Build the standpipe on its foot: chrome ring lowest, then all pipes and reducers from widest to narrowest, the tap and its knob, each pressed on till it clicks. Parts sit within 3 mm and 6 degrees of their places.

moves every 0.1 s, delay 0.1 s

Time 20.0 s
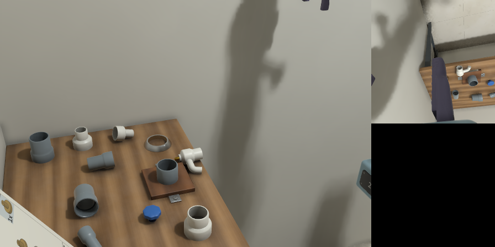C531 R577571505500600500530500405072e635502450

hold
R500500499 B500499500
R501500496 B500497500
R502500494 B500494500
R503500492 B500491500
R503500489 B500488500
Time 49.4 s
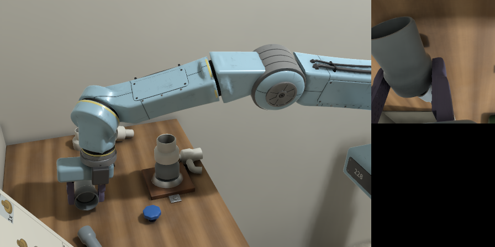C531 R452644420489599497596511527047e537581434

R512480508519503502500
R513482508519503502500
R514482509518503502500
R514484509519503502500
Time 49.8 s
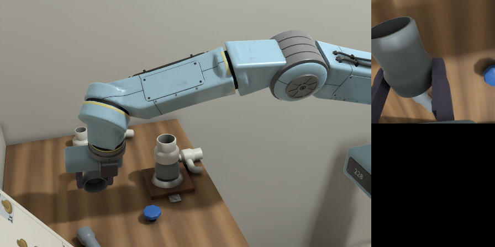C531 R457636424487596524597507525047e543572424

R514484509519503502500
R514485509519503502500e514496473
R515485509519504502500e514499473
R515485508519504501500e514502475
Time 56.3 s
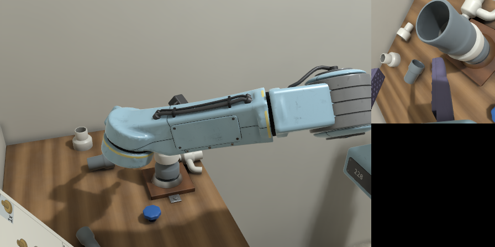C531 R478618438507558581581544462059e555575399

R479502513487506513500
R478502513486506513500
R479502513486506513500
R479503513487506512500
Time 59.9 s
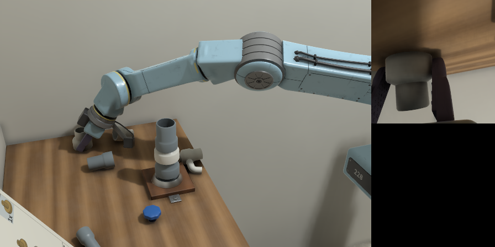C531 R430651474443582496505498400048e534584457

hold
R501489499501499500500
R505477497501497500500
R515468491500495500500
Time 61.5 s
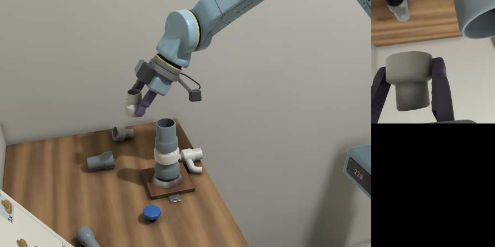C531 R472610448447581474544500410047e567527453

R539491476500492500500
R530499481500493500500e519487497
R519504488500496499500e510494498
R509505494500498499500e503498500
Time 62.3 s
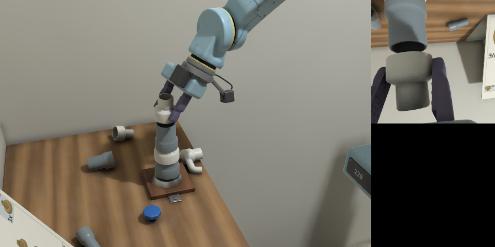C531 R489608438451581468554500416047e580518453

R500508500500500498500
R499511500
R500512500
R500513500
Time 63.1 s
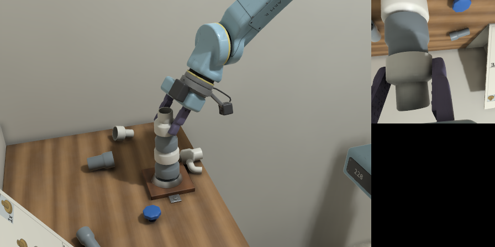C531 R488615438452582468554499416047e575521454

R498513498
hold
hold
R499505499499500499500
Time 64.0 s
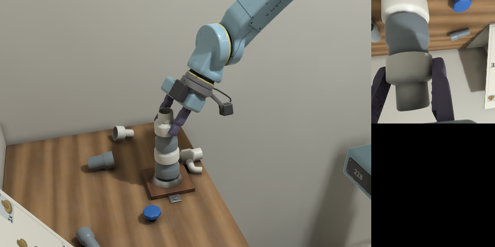C531 R489616438452582468554499416047e575521455

hold
hold
R501500500500500500500
hold
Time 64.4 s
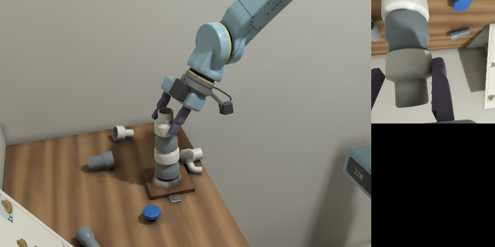C531 R489615438452582468554499416059e576520454

hold
hold
R510496504500500499500
R519491510500501497500
R517486522501503494500
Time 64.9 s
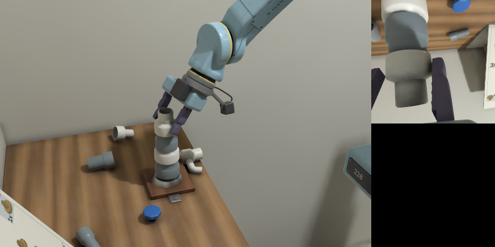C531 R490615439452582468554499416059e577519455

R506487532502505491500
R487494533503506489500
R468502528502506489500
R458508521502505490500
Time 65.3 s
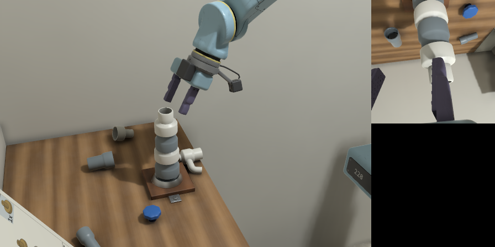C531 R492609451460588473548495412059e579518453

R457511518502505491500
R457517513502505490500
R458524508502506490490
R463529501503506491500
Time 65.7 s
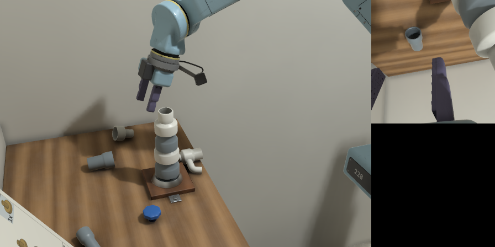C531 R474615458473594478540490409059e560533452

R468533494502505491500
R471538490502505491500
R474538490502505492500
R481530490501504494500
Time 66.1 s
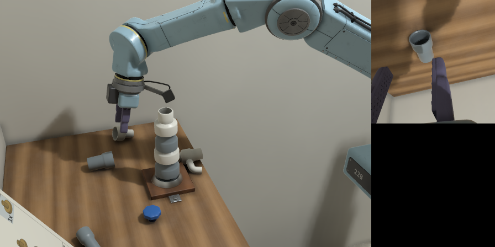C531 R459629457485598483531488405049e544556450

R488519494501502496500
R494509497
hold
hold
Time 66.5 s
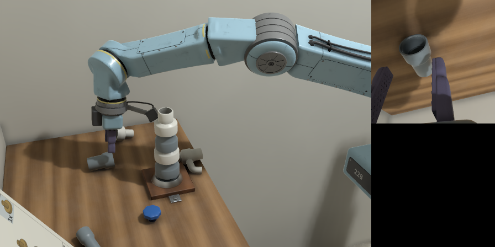C531 R454639454492599486526488404049e537572450

hold
R499508499
R498516498500501500500
R497521498
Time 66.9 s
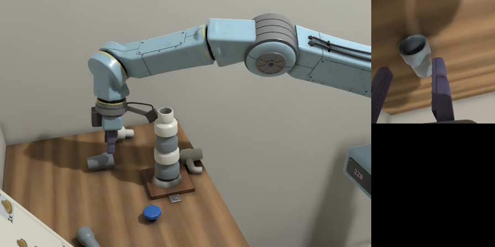C531 R453639454491599485526488404049e537573450

R497520499
R498515500
R499510501499500500479
R499504501
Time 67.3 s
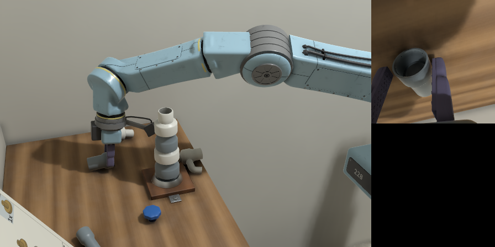C531 R452648453492599486526488404049e536578450

hold
hold
hold
hold
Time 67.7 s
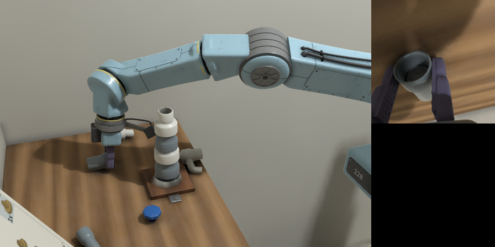C531 R452649453492598485526487404037e535579451

hold
R499494502500501505500e504486493
R498488504500502510500e509471492
R498480505499502514500e513461496
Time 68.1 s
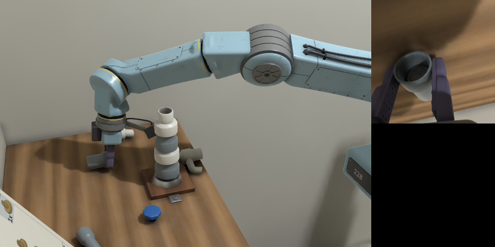C531 R452647454487598485525488404037e536577450

R497477506498502517500
R497475505498503518500
R497474506498503519500
R497474507499503519500
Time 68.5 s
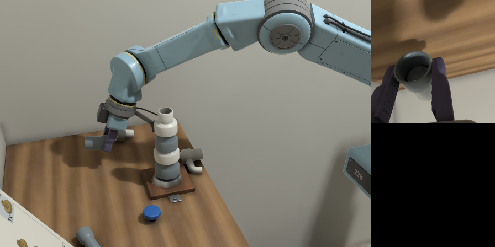C531 R450637456462591483524492403037e542560449

R498472508498503519500
R499470507498503519500
R499469508498503518500
R501469508499502515500
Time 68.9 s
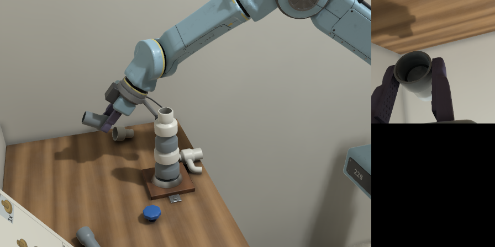C531 R450625459437576483521496402037e550546457

R503473508499501511500e517483529
R504475507499501509500
R507472507499502509500
R514461509499501507500
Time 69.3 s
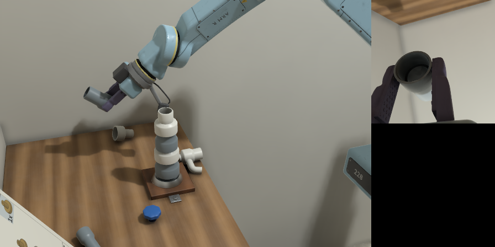C531 R451613463425564484519498402037e558538471

R518459507499500505500
R516471497499500505500
R513483493499501505500
R512486493499501505500
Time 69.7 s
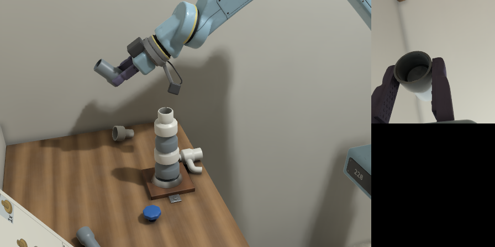C531 R458599464419557485517499402037e569530482

R513485491500500505500e513499522
R514486489500501506500e512499519
R519485480499501510500e511501520
R523485473498502513500e510502519
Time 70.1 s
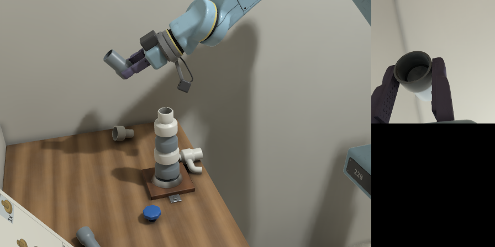C531 R464592459414550486516500401037e575529493

R526484467498502516500e506504515
R529483462498502518500e501505509
R530485462498502519500e494506503
R529488464498502519500e487508498
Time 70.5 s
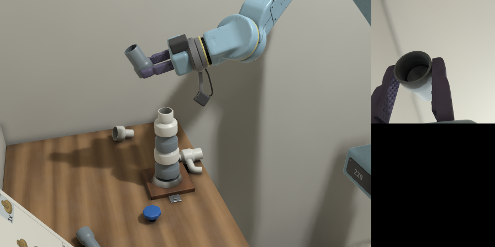C531 R477585445404527488512501401037e578530499

R523498472497503519500e478517498
R516510482497503518500e468530501
R507524495498503518500e461546508
R500536507499503518500e458561515
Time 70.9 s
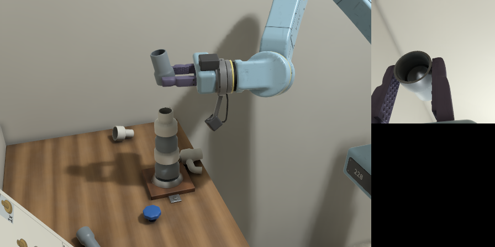C531 R486585435400499492508500400037e570537499

R496538512499502515500
R496530510499501510500
R497519506500501505500
R498508503500501502500
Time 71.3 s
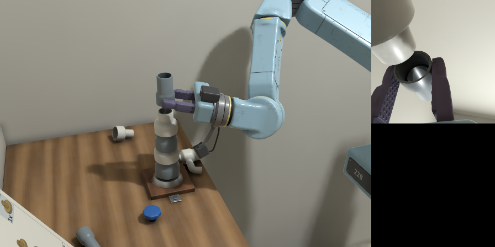C531 R485598439402480495505500400037e556560504

hold
R500501500
hold
R500503500
R500507501501500500500
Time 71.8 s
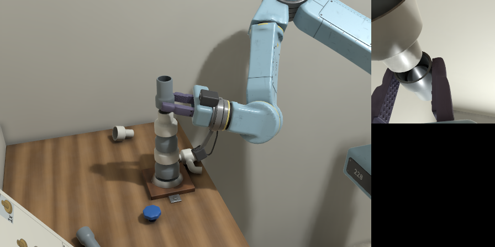C531 R485599439402479496504500400037e555563505

R500511501
R500512500
R500513500
R500513500
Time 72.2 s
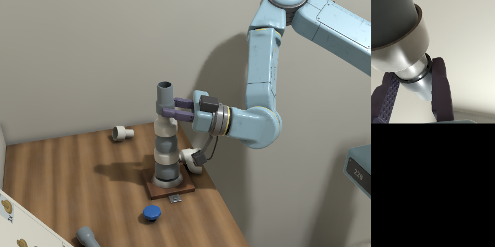C531 R485603440402479495505501400037e553566505

R500512500500500499500
R501511500499500498500
R502509500498500498500
R501511501
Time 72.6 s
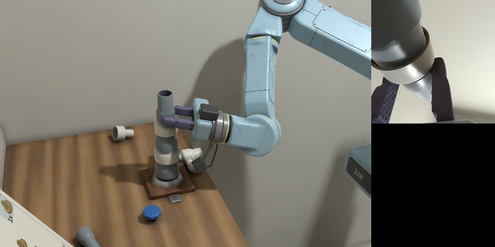C531 R485607440402479496504500400037e552570505

R501511501498500497500
hold
hold
R500505500500500498500
R499500500501500499500
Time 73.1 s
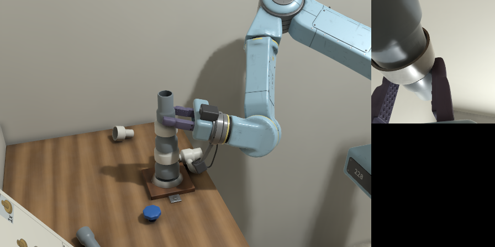C531 R485608440402479496505500400037e551570505

R499498500501500500500
hold
hold
R500498500501500501511
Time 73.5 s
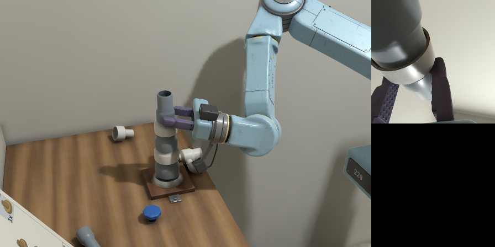C531 R485608440402480495505500400037e552569505

hold
hold
hold
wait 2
R512497498501500497500
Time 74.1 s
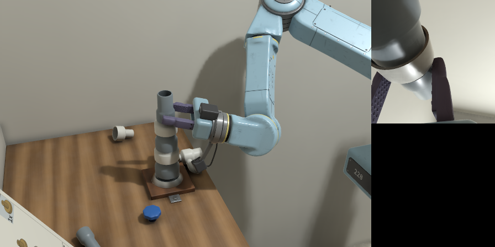C531 R485607440402479495505501400048e552569505

R524494498503499493500
R528492507505499489500
R524495518506498485500e533454509
R511500526507498483500e539450508
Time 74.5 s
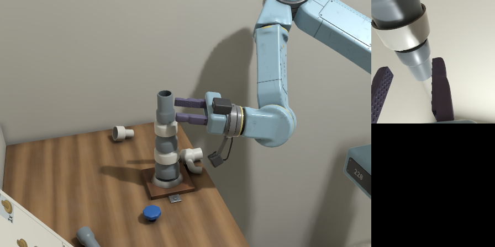C531 R493605440401489494506505400048e557560506

R497504531507498482500e539454503
R486507533507498482500e535463500
R481509536507498483500
R478511536507498482500
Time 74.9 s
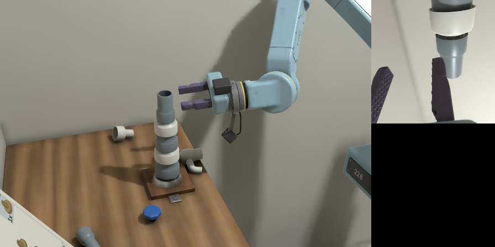C531 R493606453402515491511513401048e573542509

R478513535507498482500
R477516533507498481500
R476520530507498481500
R476524524507498482500
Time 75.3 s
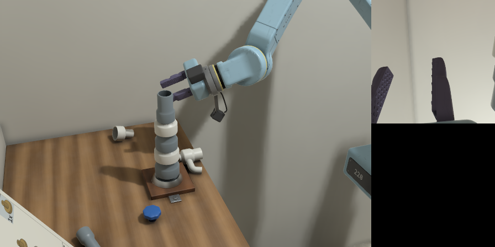C531 R483612468409541490519519404048e578534505

R476527520507498482500
R476530515506498482500
R478530511506499484500
R479530509506499485500
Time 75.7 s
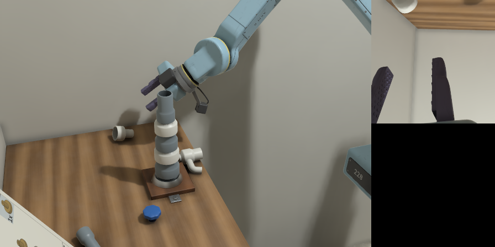C531 R472623477424564492528522407048e570535495

R479530507506498485500
R480530507506499485500
R483524505506499488500
R488516503504499492500
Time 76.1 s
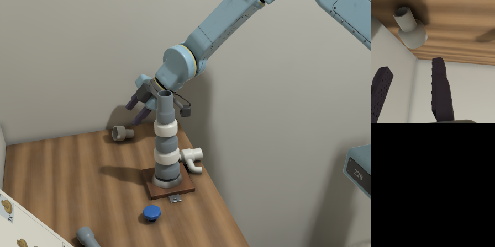C531 R463637481440580496536523409048e556543477

R495509503502500496500
hold
hold
hold
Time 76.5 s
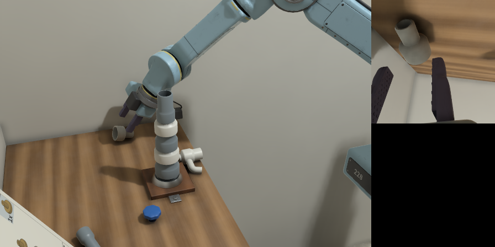C531 R460641482447585499538523411048e551547472

R495507500500501500500
R490514500
R488519501500501500500
R489517502500502500500
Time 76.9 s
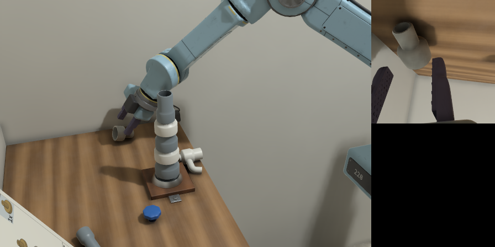C531 R458644482447585499538523410048e549551471

R491513501
R494508501500500500479
R497503502
R499501502
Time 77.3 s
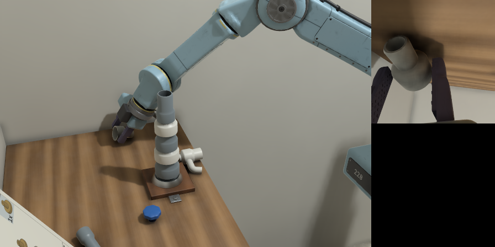C531 R454650482447585500536523410045e545557471

hold
hold
R501489500503499498500
R504478500507497496500
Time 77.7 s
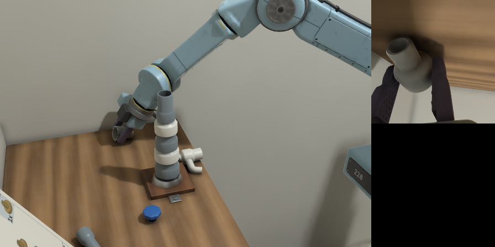C531 R454650483447585500536523410037e545557471

R509471498511495494500
R513471497514494492500
R515472496515493491500
R517475497515493491500
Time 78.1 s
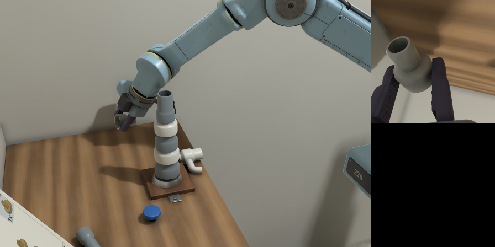C531 R457639482454588510545533417037e548550460

R518477497515493491500
R518477496515493491500
R518477496516493491500
R518478496516493491500
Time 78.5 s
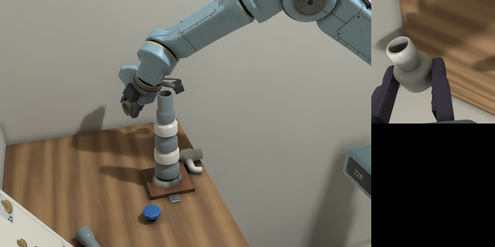C531 R465629481463590525558543431037e552544448

R518478496515493491500
R518478497515493490500
R517478497515493490500
R517479496515494491500
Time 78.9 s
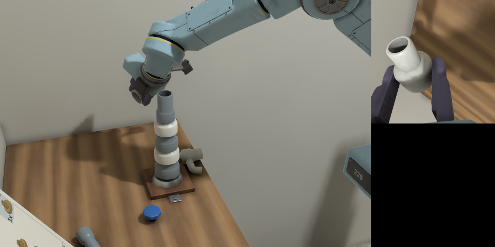C531 R472619479471586542571548449037e558539437

R517478496515493491500
R518477496516493491500
R518477496515493491500e514496474
R517478495515493491500e515496475
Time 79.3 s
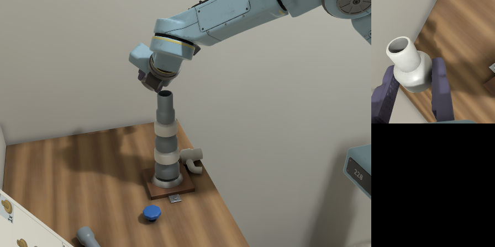C531 R480609478477578558582548468037e564536427

R516478495515493491500
R516478495515494491500
R515479493515494492500
R513481491515493492500
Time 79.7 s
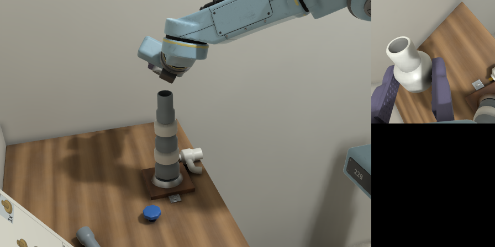C531 R487599476480567572590541487037e570534418

R511483488515493491500
R509486486516493491500
R506489482516493491500
R503491478515493491500
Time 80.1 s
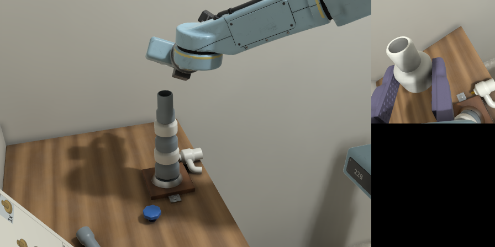C531 R492592471479551583595531505037e576534409

R500494474515493491500
R498498470515493492500
R495502467515493492500
R493504465515494492500
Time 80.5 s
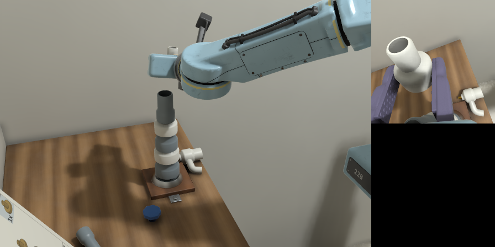C531 R493589460475535590597515521037e580540398

R494504472511495493500
R495503481507497495500
R498501492
R499501497501499500500
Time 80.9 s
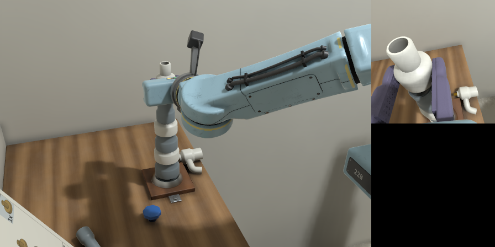C531 R491590448471522593595501530037e580548390

hold
R500500500500500500500
hold
hold
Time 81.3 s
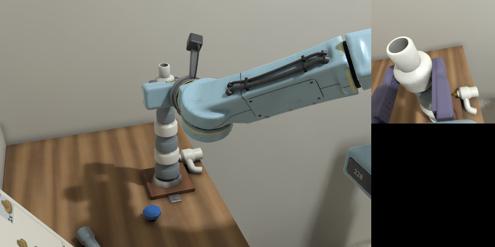C531 R490591447470521593595500530037e580549389

R500504500
R500508500500500501500
R500511500
R500512500
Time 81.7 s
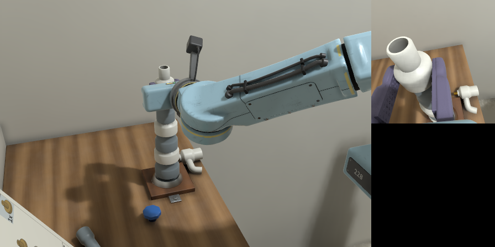C531 R490592447470521593595501530037e580550389

R500512500
R500512500
R500512501500500499500
R500511501499500498500
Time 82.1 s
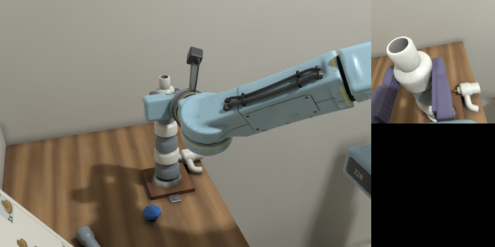C531 R490597447470521593595501530037e579553387

R500509501499500497500
R499510501
R500510501
hold
